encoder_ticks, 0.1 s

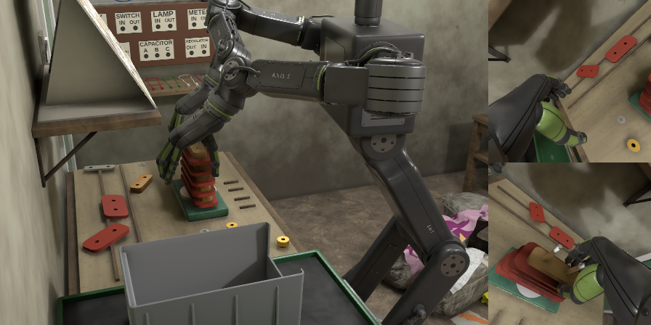R joints 105 12 -102 108 61 -75 93, 459 56 165, 3 1 -100, 98 18 3, 39, tips 15 20 124, 21 75 126, 4 74 125, -13 69 121, -28 77 109. L joints 123 68 -121 120 70 -62 58, 472 291 185, -1 0 -100, -100 0 1, 78, tips 15 0 124, 21 -93 126, 4 -93 125, -13 -94 122, -27 -93 108. Torso joints 465. Base. Camera 493 1281 630, -12 -91 -40, -99 13 -1
3238,2189,887,3279,2740,1189,3103,39,15,20,124,21,75,126,4,74,125,-13,69,121,-28,77,109,3453,2825,669,3416,2843,1344,2703,78,15,0,124,21,-93,126,4,-93,125,-13,-94,122,-27,-93,108,465,0,0,2048

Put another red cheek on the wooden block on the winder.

3238,2189,887,3279,2740,1190,3103,42,15,17,124,21,76,125,4,75,125,-13,74,121,-28,77,109,3453,2825,669,3416,2843,1344,2703,79,15,0,124,21,-93,126,4,-93,125,-13,-93,122,-27,-95,108,465,0,0,2048
